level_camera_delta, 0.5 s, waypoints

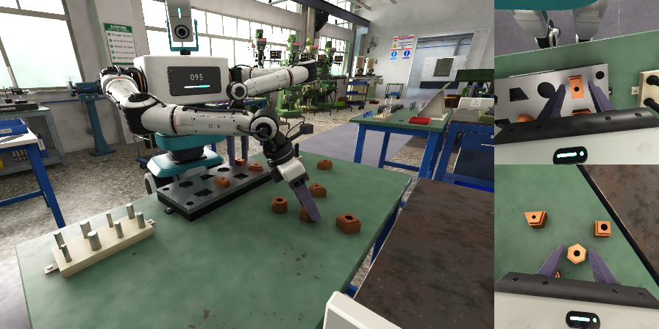R 158 331 529, 47 88 8, 16 0 -99, 61. L -40 310 845, -1 100 0, 68 0 73, 58. Base. Camera 1184, -1 36 93, 100 2 0

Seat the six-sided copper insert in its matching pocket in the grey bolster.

R500499500500500500472 L500499500
